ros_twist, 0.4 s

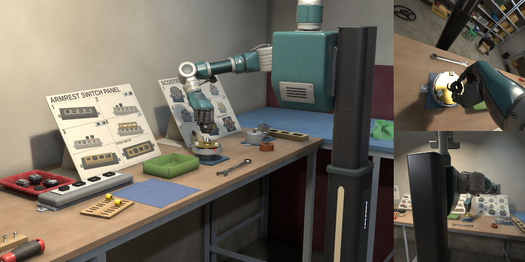R 487 -104 115, -1 -1 -100, -91 42 1, 16, tips 15 26 124, 16 69 125, 7 45 65, -10 42 58, -22 41 52. Base. Camera -605 1492 515, 57 -80 -21, -82 -58 0

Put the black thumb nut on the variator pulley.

twist: {linear: {x: -0.021, y: 0.007, z: -0.018}, angular: {x: 0.01, y: 0.00, z: 0.30}}
gripper: {position: 0.001}
thumb: {thumb_x: 0.000, thumb_y: 0.000, thumb_z: 0.000}
index: {index_x: 0.000, index_y: 0.000, index_z: 0.000}
middle: {middle_x: 0.000, middle_y: 0.000, middle_z: 0.000}
ring: {ring_x: 0.000, ring_y: 0.000, ring_z: 0.000}
little: {little_x: 0.000, little_y: 0.000, little_z: 0.000}
cmd_vel: {linear: {x: 0.000, y: 0.000}, angular: {z: 0.000}}
